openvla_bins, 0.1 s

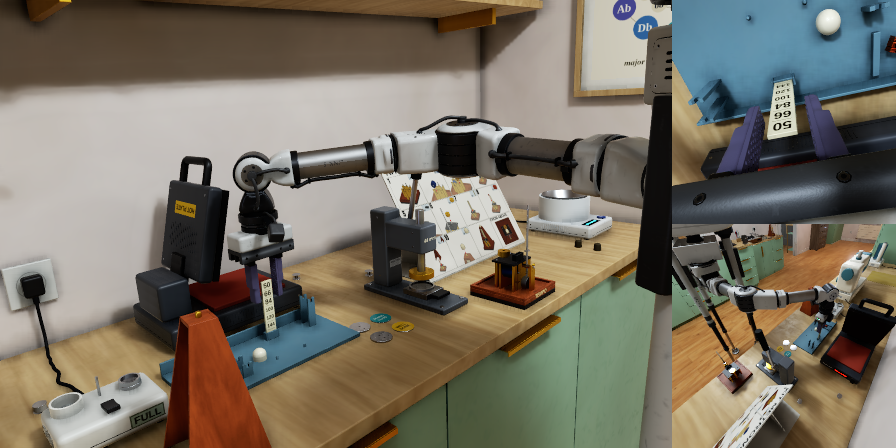R -128 125 959, 7 96 26, -75 22 -62, 37. Camera 446, -7 -97 -24

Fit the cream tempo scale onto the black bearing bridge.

128 128 128 128 128 128 87
